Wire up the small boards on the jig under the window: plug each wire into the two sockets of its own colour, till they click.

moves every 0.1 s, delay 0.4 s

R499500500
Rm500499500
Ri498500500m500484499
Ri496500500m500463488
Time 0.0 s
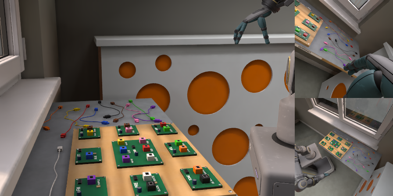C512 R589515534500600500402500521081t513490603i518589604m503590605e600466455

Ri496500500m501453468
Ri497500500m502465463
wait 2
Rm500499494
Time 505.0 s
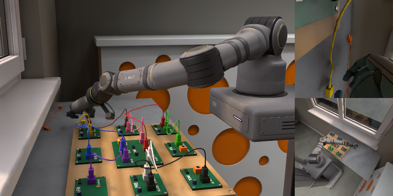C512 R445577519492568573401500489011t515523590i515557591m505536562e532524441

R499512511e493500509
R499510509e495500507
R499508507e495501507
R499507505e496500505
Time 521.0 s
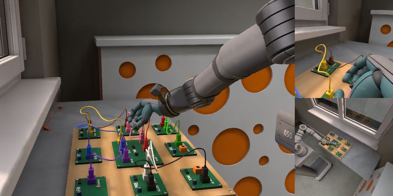C512 R489565458430571494476484596008t514524590i515554592m506536562e553502371

R500469500498501499500e505469502
R499458499496502498500e509450505
R499450492493503498500e517435507
R500452481492503497500e527430506
R501472468491504497500e530444500
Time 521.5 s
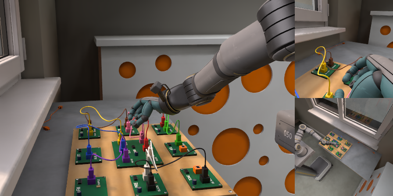C512 R489563458430571494476484596008t514524590i515554592m506536562e554501371

R501497459491503496500e526466493
R501523466492503497500e511496490
R500538477494502498500e497517491
R500541490496502499500e489529493
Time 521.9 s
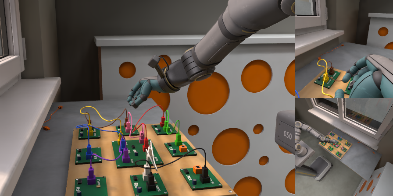C512 R489549455431572492478490597008t514524590i515554592m506536562e558485372

R500537497e488530494
R500529500e490527496
R500522501e493521497
Re496513498
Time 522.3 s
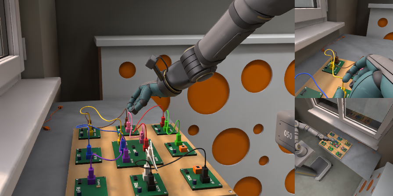C512 R489554445433573488481498598008t514524590i515554592m506536562e563478370

R500507500
hold
hold
hold
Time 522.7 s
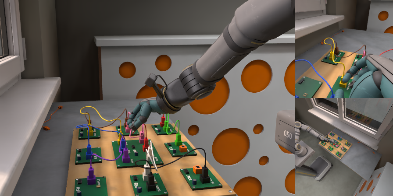C512 R489563444433573488482500598008t514524590i515554592m506536562e560487368

R497504501
R494508501
R492512501
R491513500
R492512500
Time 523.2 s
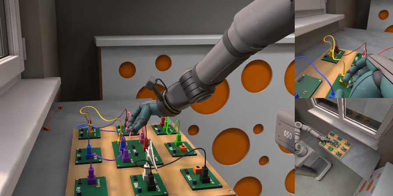C512 R489564444433573488482500598008t514524590i515554592m506536562e560488368

R493511499
R494509499
R495508500
R497506500
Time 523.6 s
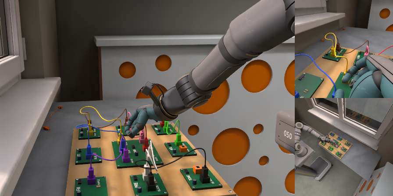C512 R487567444433573488482500598008t514524590i515554592m506536562e558491369

hold
hold
hold
hold
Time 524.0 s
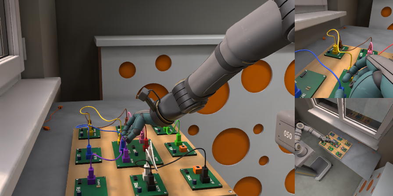C512 R485570444433573488482500598008t514524590i515554592m506536562e557494369

R499500501500499499500t500504500i501495500
hold
R499499500t500504500i500495500
Rt500498500i500500499
Rt501503498i501496497m500500499
Rt501511494i502489493m500500498
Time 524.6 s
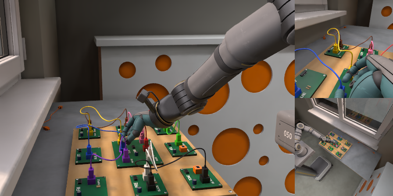C512 R485571444433573488482500598007t515525590i515553592m506536562e557495369

R500501500t502518490i503484490m500500497
R501503500t502517490i503486491m500500497
R501504500t502514493i502488494m500500497
R501505499t502512494i502490495m500500497
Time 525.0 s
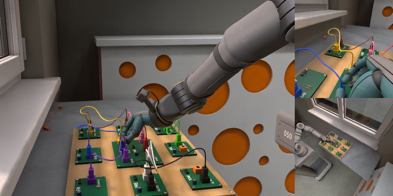C512 R485571444434574487481500598003t515527590i516549591m506536562e556494369

R501507500t501510496i501492497
R500508500t501508497i501494498m500500498
R499509500m500500498e500509497
R499509500t500506498i500496500e500511497
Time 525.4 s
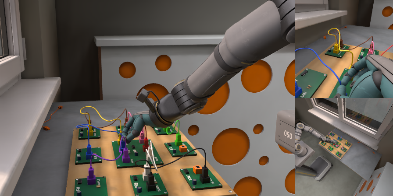C512 R485571444433573487481500598000t515531589i516544589m506536559e557494369

R498510500t499505498i499498500m500501498
R498512500t499504499i499499501
R498513499t499503499
R498513499m500501499
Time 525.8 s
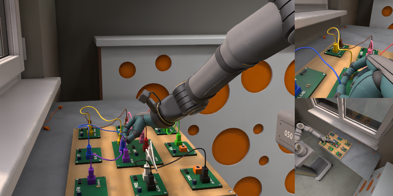C512 R486571444433573487481500598000t516532589i518542588m506536556e557495369

Rt500505499i500498501
R498513499t500506499i500497501
Rt499507498
Rt498507498i500497501
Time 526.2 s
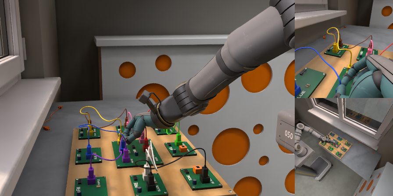C512 R486571444433573487481500598000t516531588i517542588m506537554e557496368

hold
hold
Rt496506499
R496509500t497505500i500498501
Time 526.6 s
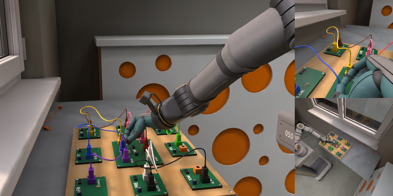C512 R486572444433573487481500598000t518531588i517541587m506538553e557497368

R498504499t497502500i499501502m500500501
R499499499t496497502i498508504m500499506
R500498499t496493503i498512504
Rt495492503i498513504m500499504
Rt495492503i498512504m499500502
R500500499t496493502i499509502m499500502
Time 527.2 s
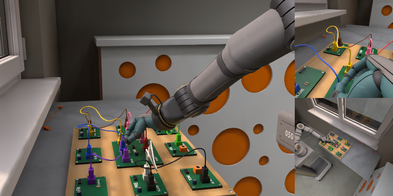C512 R486572444433573487481500598000t520532587i517541587m506538553e557497368

R503496500t499498501i500501501m500500503
R506491501t500501500i500498500m500500503
R510484503t501502500
R513478503i500498499
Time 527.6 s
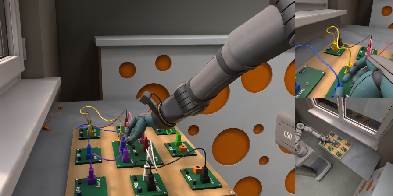C512 R486572443434574487481500598007t515526590i515554591m506537559e557495368

R514476504
R513478503e509481499
R509485502
hold
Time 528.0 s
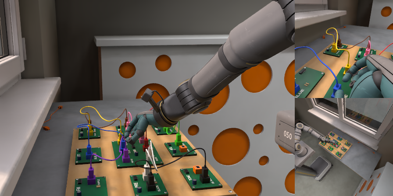C512 R488570443434574487481500598009t514524591i514555592m505537562e558493368

hold
hold
hold
hold
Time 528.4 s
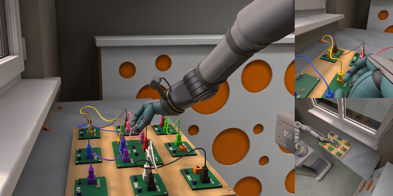C512 R491563444434574487481500598008t514525591i515554591m505537562e561487368

R500492501t500498500i500502500
R500481501
R500464501
R500450500e522450513
R500440500e530442519
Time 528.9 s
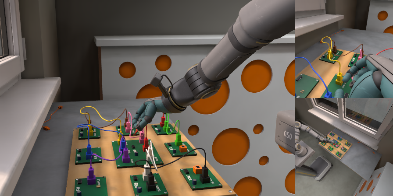C512 R492562444434574487481500598008t514525591i515554591m505537562e561487368

R500437500e535440524
R500444501e535446526
R500453501e532456525
R500466502
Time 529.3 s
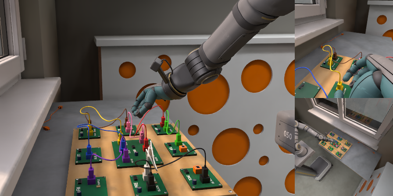C512 R492552444434574487481500598011t514523591i515556592m505537562e564478370

R500475501
R500485501
hold
R499497500
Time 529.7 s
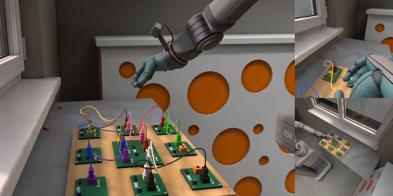C512 R492535444434574487481500598011t514523591i515556592m505537562e574461377

hold
hold
hold
hold
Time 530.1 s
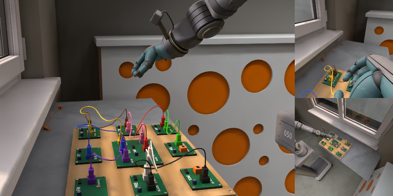C512 R492530444434574487481500598011t514523591i515556592m505537562e579456381

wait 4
B500498500
R499500501 B501493500
B502484500
R499501502499500500500 B502475500
B503466501
B504459501
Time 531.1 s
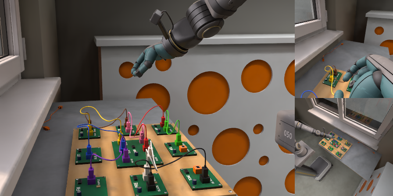C512 R492530444434574487481500598011t514523591i515556592m505537562e579455381

B505451501
B505444501
B506438501
B506434501
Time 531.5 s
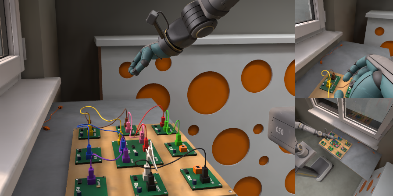C512 R490530453433574487481500598011t514523591i515556592m505537562e577455390

R499500501 B506429501
B507426501
B507423501
B508422501
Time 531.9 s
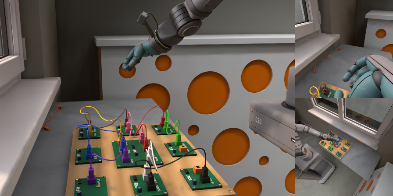C512 R484530473433573486481501598011t514523591i515556592m505537562e571455410

B507422501
B507423501
B507425501
B507428501
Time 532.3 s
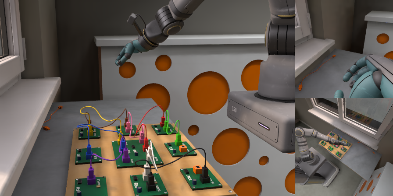C512 R476530500434573486480501598011t514523591i515556592m505537562e563455438

B507432501
B506437501
B506442501
B505449501
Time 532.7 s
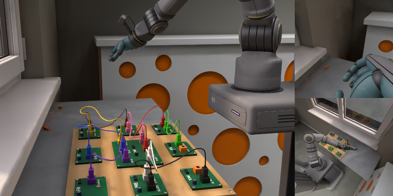C512 R467530530434573486480501598011t514523591i515556592m505537562e555455467

B504456501
B503464501
B502472500
B502481500
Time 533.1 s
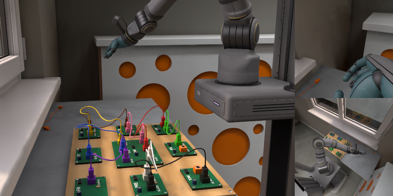C512 R460530554434573486480501598011t514523591i515556592m505537562e547455492

B501490500
hold
hold
hold
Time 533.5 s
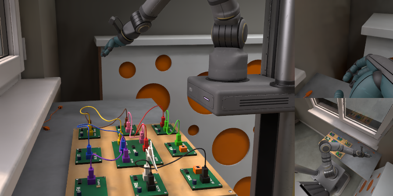C512 R455530569434573486479501598011t514523591i515556592m505537562e543455506

hold
R501501501
R507503503
R515507507
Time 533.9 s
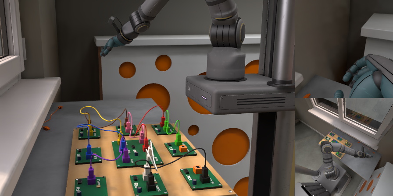C512 R455530571434573486479501598011t514523591i515556592m505537562e543455509

R525516513
R528524518
R507529516
R482529511501499499500e462530494
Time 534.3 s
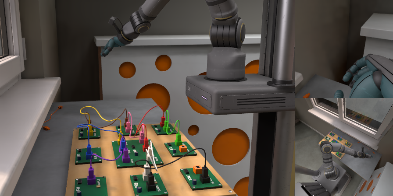C512 R455531571434573486479501598011t514523591i515556592m505537562e543455509

R468523505506496497500e465530496
R469517501511492494500e473528493
R478510499515488491500e483523491
R484505498518486490500
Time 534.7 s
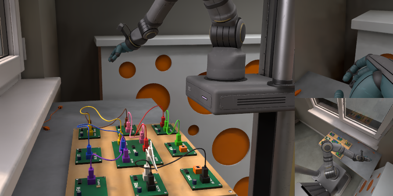C512 R461537575434573486479500598011t514523591i515556592m505537562e540459505

R488503499519485489500
R489503499519485489500
R489503499519485489500
R489503498519485489500
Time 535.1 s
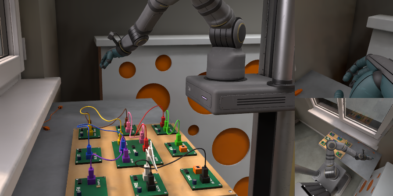C512 R453543576439579489471492595011t514523591i515556592m505537562e530468503

R490504498519485489500
R490504498519485490500
R491505498519485490500
R490505498519485490500e495529488
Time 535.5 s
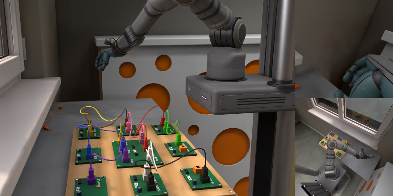C512 R450544576450586496455478587011t514523591i515556592m505537562e528474500

R491505498519485489500e496529488
R491506498519485489500
R491506498519485489500
R492507499519485489500
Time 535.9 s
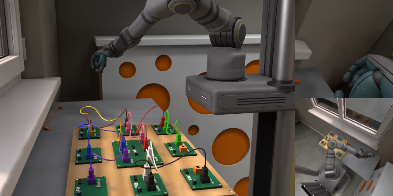C512 R447545575459591507440467573011t514523591i515556592m505537562e526480497

R492507499519485489500
R493507498519485490500
R493507498519485490500
R493508498519485490500
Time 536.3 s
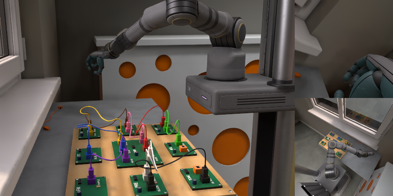C512 R445547575468593520426462555011t514523591i515556592m505537562e525489493

R493508498519485489500e500533496
R494509498520485489500
R494509498520485489500
R495509498519485489500
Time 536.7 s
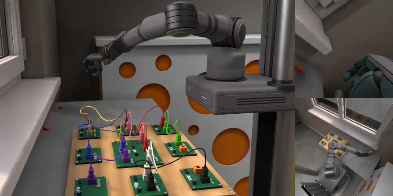C512 R443549575474590534414462535011t514523591i515556592m505537562e524497491

R495509499519485490500
R496510499519485489500
R496510499519485489500
R496510499519485489500
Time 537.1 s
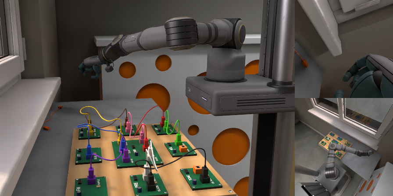C512 R441552574477585548406468514011t514523591i515556592m505537562e524507490

R496510499519485489500
R497512499519485490500e504522503
R496516499518486490500e503516503
R495522499516487491500e501510503
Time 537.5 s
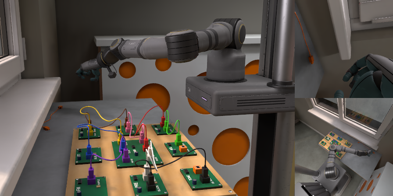C512 R440554574478576561403478493011t514523591i515556592m505537562e525516490

R490537500512490493500e495506507
R483550500e489505512
R473555501e483508520
R465551502e477504526
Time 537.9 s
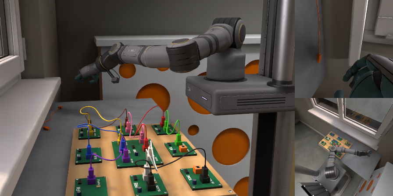C512 R439558574476566571404491475011t514523591i515556592m505537562e526523491

R462538502e476501528
R464526502
R471515501
R478508501
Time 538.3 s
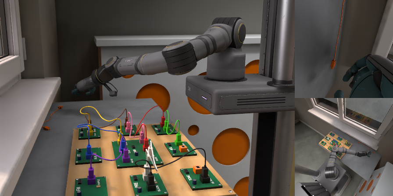C512 R433571574474561575405498468011t514523591i515556592m505537562e524525494

R486504501
hold
hold
hold
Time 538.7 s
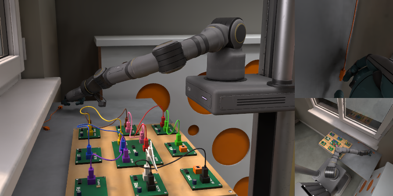C512 R423580575474561575405499468011t514523591i515556592m505537562e517525502

hold
R495500499
R490501499500501499500
R485502498
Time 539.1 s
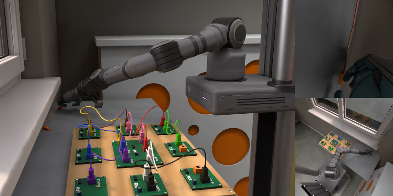C512 R420581575474561575405498468011t514523591i515556592m505537562e515524504

R482501498
R481501497500501499500
R481501498
R483501500
R485502502
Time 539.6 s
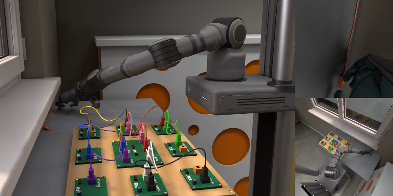C512 R418581574475561575405499469011t514523591i515556592m505537562e513523506

R489503504
R493504505
R496504507
R498504507
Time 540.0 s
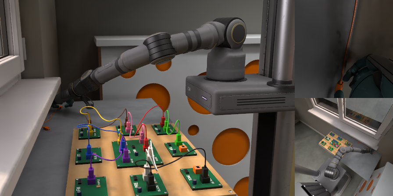C512 R412582574476561575405500470011t514523591i515556592m505537562e510519511

R500503506
hold
R500501502
hold
